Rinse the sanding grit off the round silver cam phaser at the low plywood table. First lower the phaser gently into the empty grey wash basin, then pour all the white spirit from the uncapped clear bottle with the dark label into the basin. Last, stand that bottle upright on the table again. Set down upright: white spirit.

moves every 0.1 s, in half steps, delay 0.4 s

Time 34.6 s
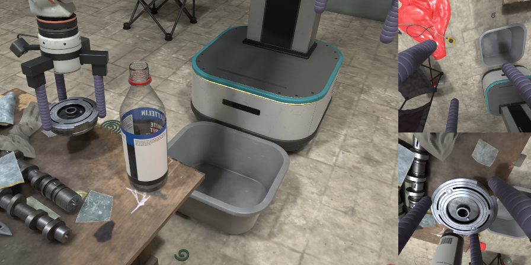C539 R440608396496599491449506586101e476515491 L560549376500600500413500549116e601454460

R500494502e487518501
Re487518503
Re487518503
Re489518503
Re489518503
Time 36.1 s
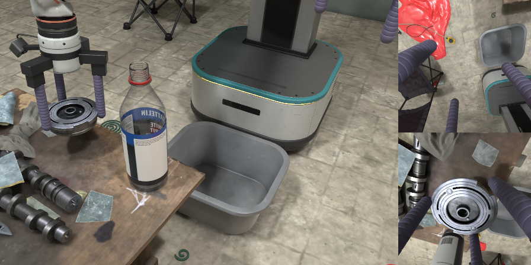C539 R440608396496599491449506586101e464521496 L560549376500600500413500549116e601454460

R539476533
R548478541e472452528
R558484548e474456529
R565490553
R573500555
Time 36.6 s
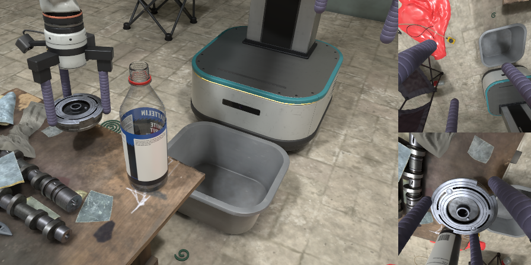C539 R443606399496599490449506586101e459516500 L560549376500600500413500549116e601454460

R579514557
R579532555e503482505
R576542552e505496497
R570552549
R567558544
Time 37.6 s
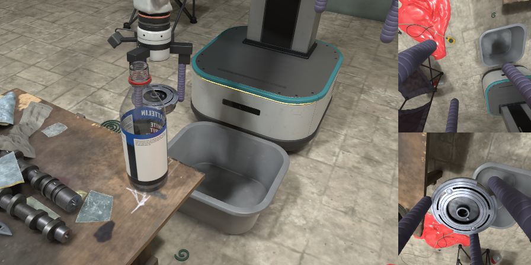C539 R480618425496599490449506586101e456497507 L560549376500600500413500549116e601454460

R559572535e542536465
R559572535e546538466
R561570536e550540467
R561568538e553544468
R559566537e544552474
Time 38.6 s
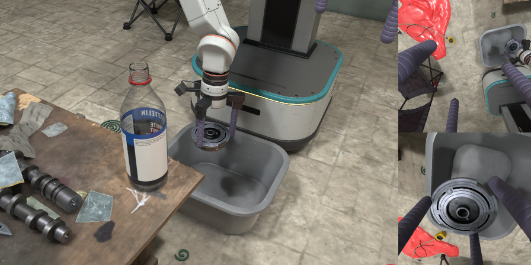C539 R513660444496599491449506586101e479514490 L560549376500600500413500549116e601454460

R503498503
hold
hold
hold
hold
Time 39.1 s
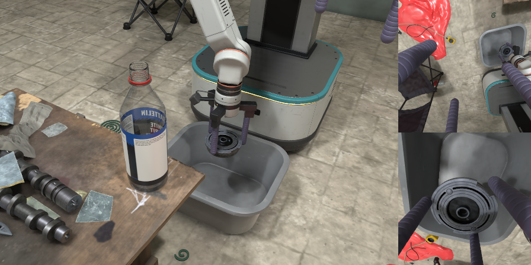C539 R522669449496599490449506586101e486520487 L560549376500600500413500549116e601454460

R499496498
hold
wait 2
R500510502
R500528502
R501550502e504554499 Le498506493
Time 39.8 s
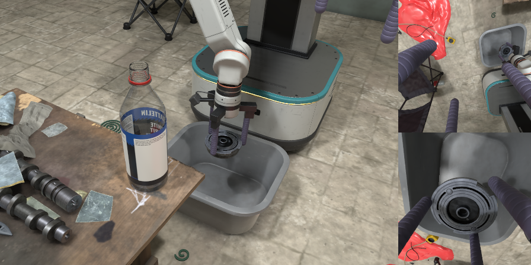C539 R521669448496599491449506586101e486521487 L560549376500600500413500549116e601454460

R500564500e504566501
R498572501e512576501
R500572500e511580505
R500572500e512578509
R500574502e513580514
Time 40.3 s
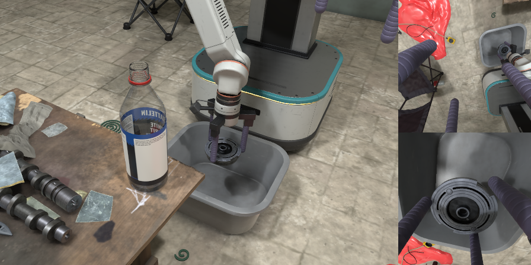C539 R522678448496600491449506586101e487527486 L560549376500600500413500549116e601454460

R500572500e510582519
R500570502
R498562500
R500554500
R500536500
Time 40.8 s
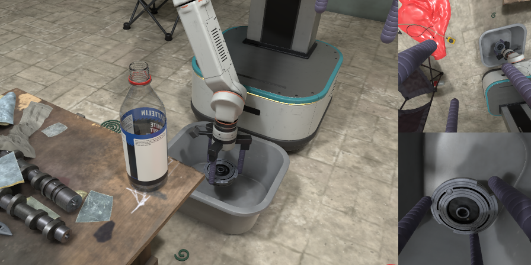C539 R522700448496600491449506586101e490548488 L560549376500600500413500549116e601454460

R500520502
R498512500
R500512500
R500508500
R502504500
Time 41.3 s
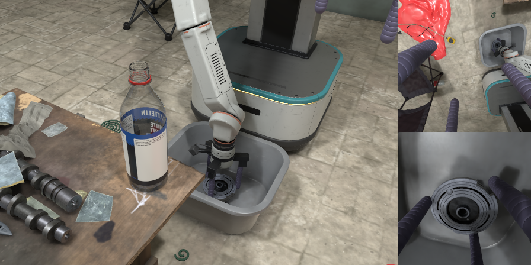C539 R522715448496599491449506586101e494566494 L560549376500600500413500549116e601454460

hold
hold
hold
hold
R501506504502500499515
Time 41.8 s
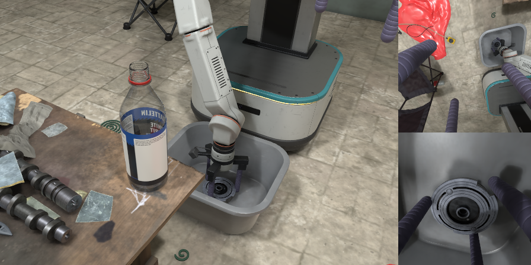C539 R521718448496599490449507586101e496570496 L560549376500600500413500549116e601454460

hold
hold
R501502502500500498500
hold
hold
hold
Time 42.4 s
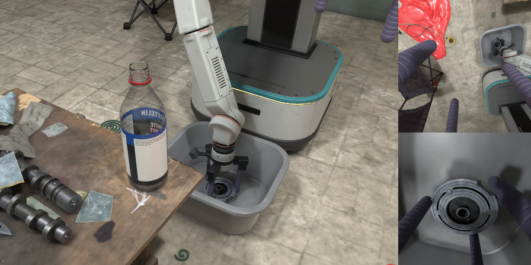C539 R521719448496599490449506586115e496571497 L560549376500600500413500549116e601454460

hold
R500492502
R500482502
R500462500e485466484
R502442500e481446477
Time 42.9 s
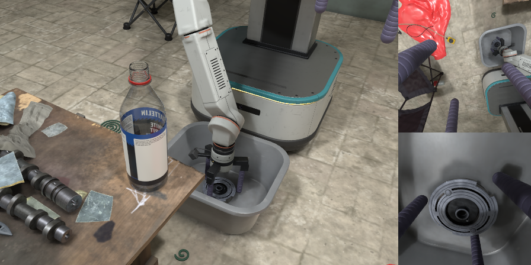C539 R521719448496599490449506586116e496571496 L560549376500600500413500549116e601454460

R500424498500500502500e482426473
R499412496499498504500e473424477
R496412491500492506500e473430483
R493418488501488513500e487438486
R492428482499484520500e496456491
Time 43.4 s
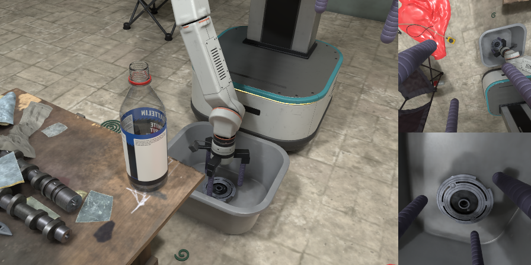C539 R521709448496599490449507586116e493563493 L560549376500600500413500549116e601454460

R491440477498480524500e499476496
R490446475498478526500e503484497
R489446470495476528500e505488497
R489446468497476528500e500494500
R488444466497476528500e500498500
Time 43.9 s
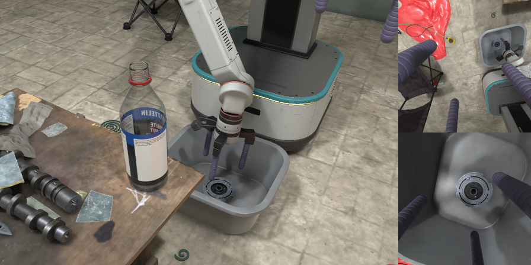C539 R520688444485598488440501580116e489543488 L560549376500600500413500549116e601454460

R487442462495476528500e507492498
R485438459495476528500e502492499
R485436455497476528500e509488496
R483434454497476528500e509484496
R485430453495476528500e505490497
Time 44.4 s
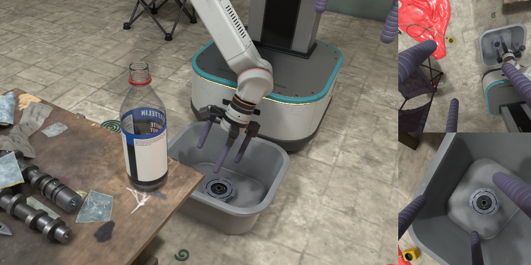C539 R517673436465591479425485564116e489540487 L560549376500600500413500549116e601454460

R482430450495476528500e505488497
R480430448495476528500e500494498
R478426447495476528500e500486498
R477424445495476528500e505474497
R477422443495476530500e511468497
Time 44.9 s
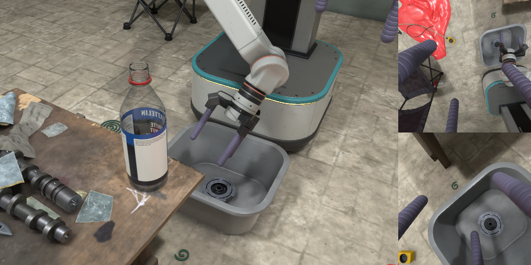C539 R512655423449579466418466546116e490535486 L560549376500600500413500549116e601454460

R475422444495478528500e507470498
R471418441495476528500e502468499
R469416441495476528500e500466500
R469416441495476528500
R465414442495476528500
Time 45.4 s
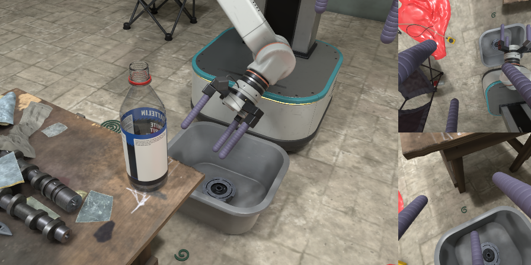C539 R506635407439562451421446529116e491528485 L560549376500600500413500549116e601454460

R465414442498476526500e493462504
R468424449496480524500e488470507
R471436458495484519500
R480454472497488514500
R489470485498492508500
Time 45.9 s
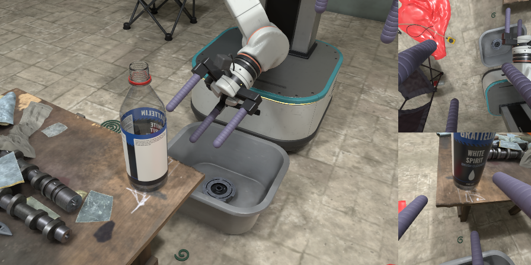C539 R498612391438544435433427514116e491517486 L560549376500600500413500549116e601454460

R495486495
hold
R498500501500500500500
hold
R498498500
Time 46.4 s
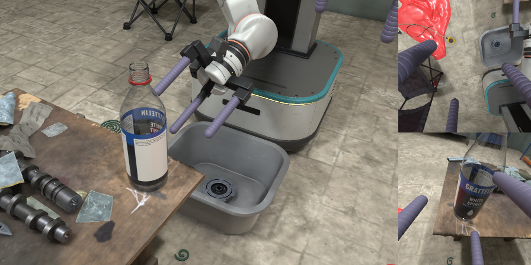C539 R492599382441534427442419508116e489509487 L560549376500600500413500549116e601454460

R492502492
R480506483
R467512469
R461516459e495540497
R461518457e497546495
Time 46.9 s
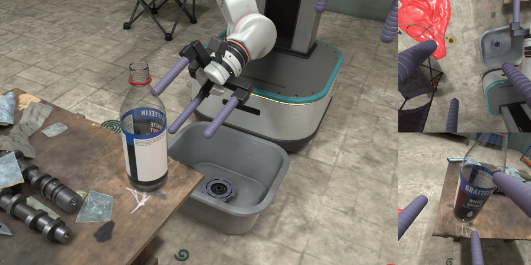C539 R491600381441534427442419508116e489509487 L560549376500600500413500549116e601454460

R463518458e499550496
R465516458e507546496
R469518461e511546497
R477510469e511540499
R484510482e504532501
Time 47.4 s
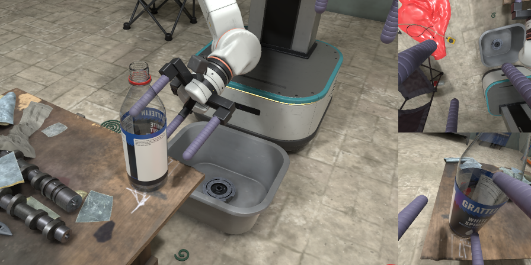C539 R482604371441534427443418508116e488517486 L560549376500600500413500549116e601454460

R490500491
hold
hold
hold
R500496502500500500482
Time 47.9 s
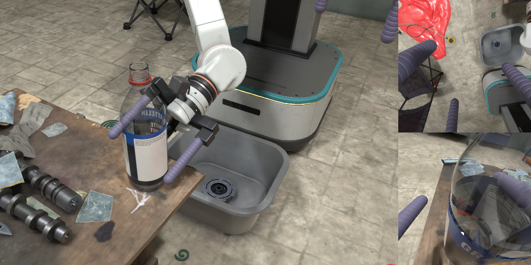C539 R475608363441534427442419508116e490527486 L560549376500600500413500549116e601454460

hold
hold
hold
hold
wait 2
R500498502500500500496
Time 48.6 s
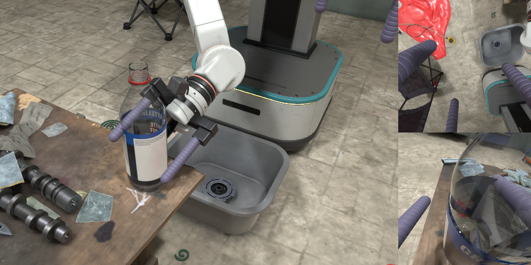C539 R475608363441534427442419508104e490528486 L560549376500600500413500549116e601454460

hold
hold
R500496502
R500486502
R500472502
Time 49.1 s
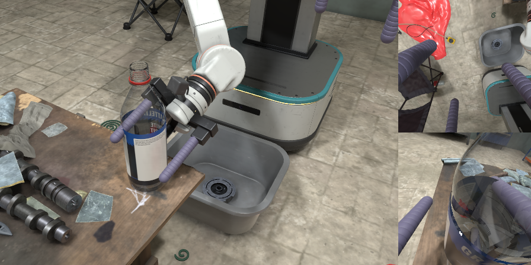C539 R475608363441535427442419508101e490528486 L560549376500600500413500549116e601454460

R500452502
R500442502
R500450502
R500466502
R500482500
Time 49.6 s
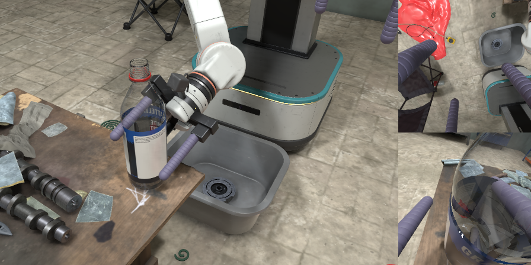C539 R475606363441534427442419508100e490525486 L560549376500600500413500549116e601454460

hold
hold
hold
R508492510
R520488517
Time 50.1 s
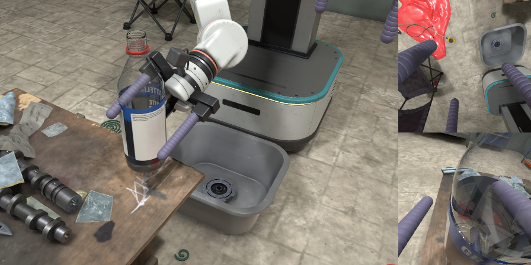C539 R475596363441535427442419508100e488517486 L560549376500600500413500549116e601454460

R538484530e498486501
R553484542500502498500e503476503
R565490553501506496500e514474501
R573496562504510493500e523478498
R576512568507516487500e521492497
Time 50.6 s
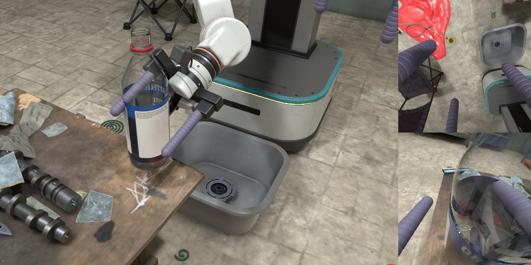C539 R477595364441535427442419508100e488515487 L560549376500600500413500549116e601454460

R574526568508520484500e508524494
R571540569509522482500e510534492
R565550570509524480500e523534489
R565556568509524480500e517550490
R562562565511524480500e510562492
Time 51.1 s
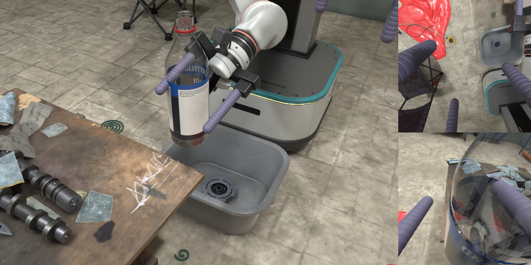C539 R495594379439540432438422510100e491508487 L560549376500600500413500549116e601454460

R558570564511522482500e520558493
R557570562509522482500e537538493
R555570561509522482500
R553570561508520484500
R553574561509520482500
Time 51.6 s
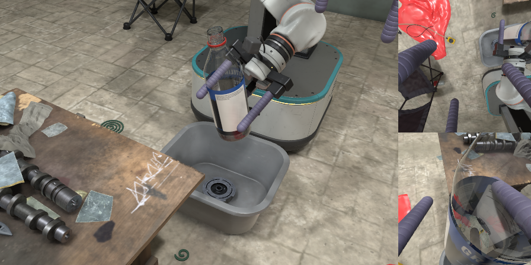C539 R514609397435557450428433517100e494519485 L560549376500600500413500549116e601454460

R553574561509520482500e525552500
R553574561509520482500e520556503
R555572559509518482500e526556502
R557570560509518482500e519562507
R557570562509520482500e516568510
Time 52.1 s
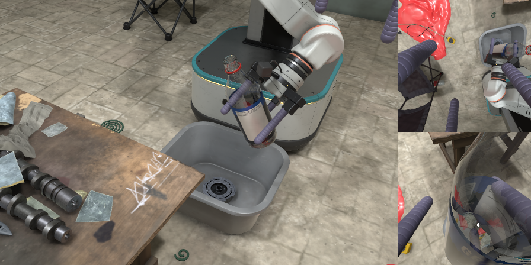C539 R529629413438571468422444528100e504528484 L560549376500600500413500549116e601454460

R556568564509520482500e513574514
R559562562509520482500e505584522
R554554557508518484500e501588527
R546544549506514485500e499578527
R532530535505510489500e500556523
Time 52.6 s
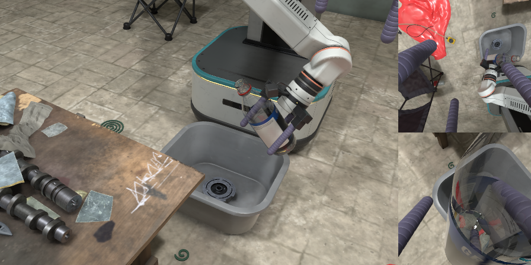C539 R544650429446583485420455539100e509544485 L560549376500600500413500549116e601454460

R521516522503506495500e502532517
R510504509501502496500e502516507
R503500503
hold
hold
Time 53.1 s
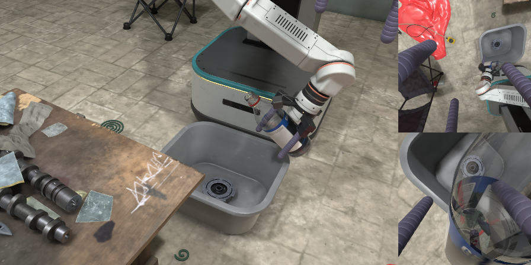C539 R558664443457590499421463548100e511565492 L560549376500600500413500549116e601454460

R506500501500500494500
R514502501499500487500
R525508500499500479500
R534514502501500471500
R536514503502500468500
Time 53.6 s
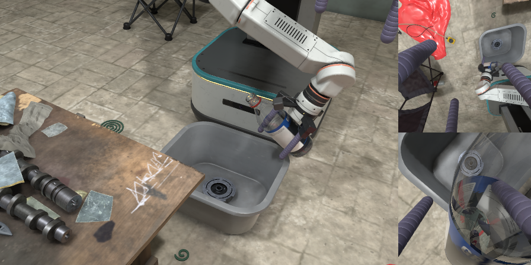C539 R559665444458591500421463549100e510566492 L560549376500600500413500549116e601454460

R532514502501500465500e461526515
R531512501500500467500e462528519
R525512500500500469500e467526518
R525510500499500471500e469522517
R520508501501500473500e473522518
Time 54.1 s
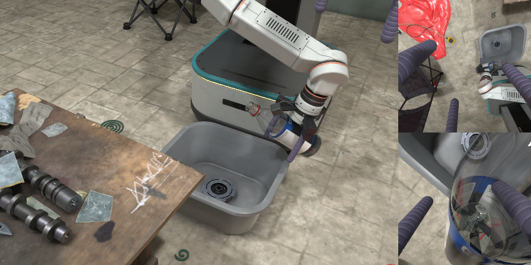C539 R566668444477597500415480549100e504568494 L560549376500600500413500549116e601454460

R518504502500500475500e475522518
R512500501500500477500
R510500502501500482500
R508498500500500484500
R510498502501500482500
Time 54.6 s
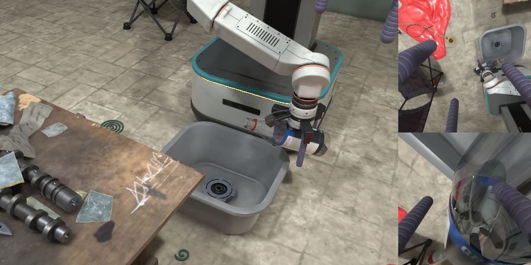C539 R573672444505600500413504549100e495574499 L560549376500600500413500549116e601454460

R508496502501500482500
R508496502500500484500
R506496500500500484500
R504494499500500485500
R502494500500500485500e487518517
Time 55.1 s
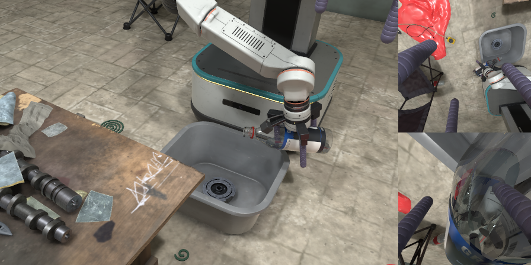C539 R576673444523597500415520549100e489578503 L560549376500600500413500549116e601454460

R501492502501500486500
R500492502501500488500
R500490500499500487500
R498492500499502487500
R500492502501500488500
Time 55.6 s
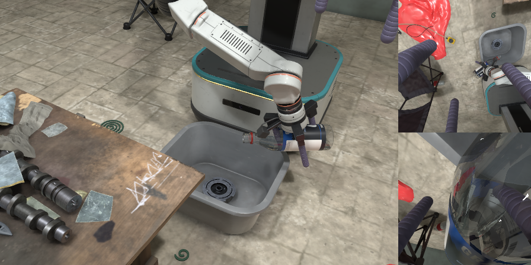C539 R578672444537593500419533549100e485582507 L560549376500600500413500549116e601454460

R500492500501500488500
R498492500501500488500
R500492502499500489500
R500492502499500489500
R496492501501500488500e496516517
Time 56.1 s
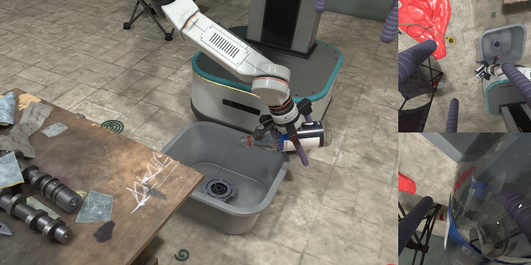C539 R578671444548588501423542549100e481584510 L560549376500600500413500549116e601454460

R492492500501500488500
R494492500501500488500
R492492500499500487500
R491494502499500487500
R491494502501500488500
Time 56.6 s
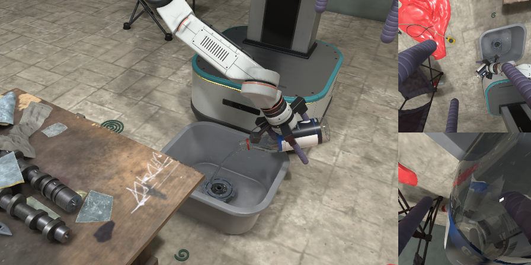C539 R577669444558581501429550549100e479587514 L560549376500600500413500549116e601454460

R492492500501500488500
R490494500501500488500
R491494502501500488500
R491492502499500487500
R492492500499500487500
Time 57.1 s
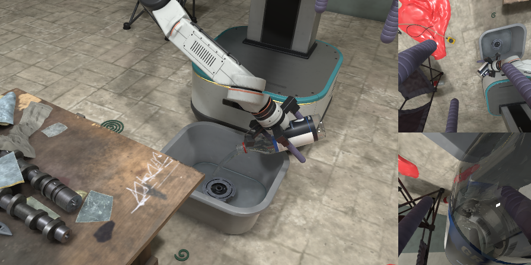C539 R575668444567574501435558549100e477590519 L560549376500600500413500549116e601454460

R488490499499500487500
R485488500500500485500
R484486500502502484500e501516519
R483486502502500484500
R483486502500500484500
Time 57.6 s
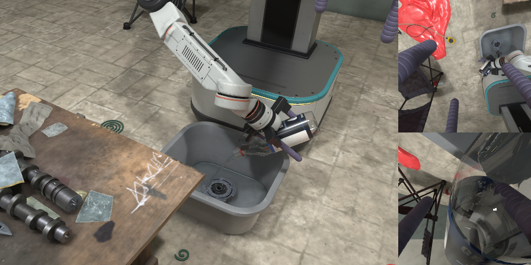C539 R572666444576564501443566549100e475593523 L560549376500600500413500549116e601454460

R484486500500500484500
R485488500500500485500
R487488501499500487500
R491492502500500492500
R498496501
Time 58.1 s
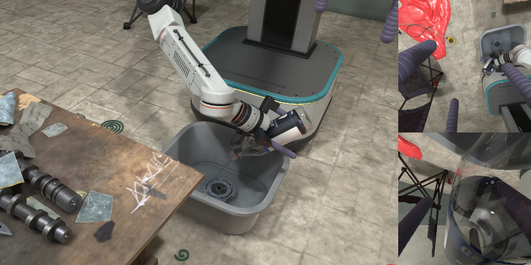C539 R568663444585552501454574550100e475596528 L560549376500600500413500549116e601454460

hold
hold
hold
hold
hold
